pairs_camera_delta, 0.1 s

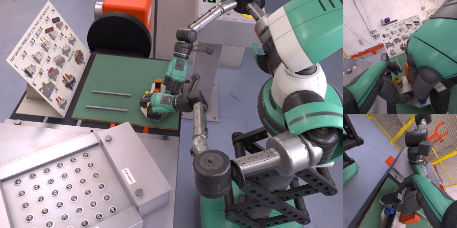R 13 -86 1244, -25 68 69, -8 69 -72, 18, tips 15 24 124, 15 70 125, 7 44 74, -10 40 66, -22 39 59. L -64 -28 1223, -30 31 90, 93 30 21, 67, tips 15 -6 125, 24 -88 126, 6 -88 125, -10 -40 66, -21 -39 59. Base. Camera 951, 7 -68 -73

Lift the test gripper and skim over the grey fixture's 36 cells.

R: position x=+0 y=+6 z=+7 rotation rx=+0.2 ry=-0.2 rz=+0.3 grip=-4 thumb thumb_x=+0 thumb_y=+3 thumb_z=+0 index index_x=+0 index_y=-4 index_z=+0 middle middle_x=+0 middle_y=+0 middle_z=+0 ring ring_x=+0 ring_y=+0 ring_z=-1 little little_x=+0 little_y=+0 little_z=+0 | L: position x=-2 y=+13 z=+14 rotation rx=+0.1 ry=+0.0 rz=+0.0 grip=-5 thumb thumb_x=+0 thumb_y=-3 thumb_z=+0 index index_x=+0 index_y=+3 index_z=+0 middle middle_x=+0 middle_y=+4 middle_z=+0 ring ring_x=+0 ring_y=+0 ring_z=+0 little little_x=+0 little_y=+0 little_z=-1 | base forward=+0 left=+0 turn_left=+0.0
